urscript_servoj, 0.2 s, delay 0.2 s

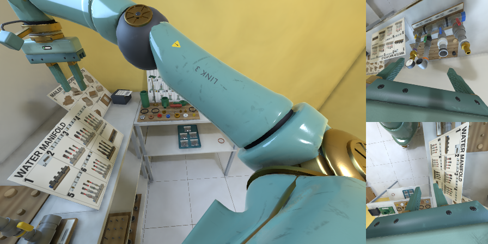R joints 119 0 -115 27 -103 127 -163, 600 -118 453, -1 -1 -100, 60 80 -1, 32. L joints 121 49 -75 135 -133 137 -133, 358 206 469, 46 12 -88, -25 97 0, 110. Torso joints 394. Base. Head -46 40. Camera 106 -60 641, 53 -55 -64, -72 -70 0
servoj([2.0706, -0.0065, -2.0007, 0.4674, -1.7952, 2.2196, -2.8519]) # right
rq_move(181) # right
servoj([2.1128, 0.8630, -1.3152, 2.3577, -2.3193, 2.3872, -2.3155]) # left
rq_move(0) # left
set_torso([0.394])
set_base([0.000, 0.000, 0.0000])
set_head([-0.8003, 0.6983])

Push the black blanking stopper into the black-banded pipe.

servoj([2.0696, -0.0066, -2.0019, 0.4648, -1.7956, 2.2205, -2.8550]) # right
servoj([2.1128, 0.8601, -1.3161, 2.3563, -2.3203, 2.3874, -2.3145]) # left
set_base([0.001, 0.021, -0.0795])
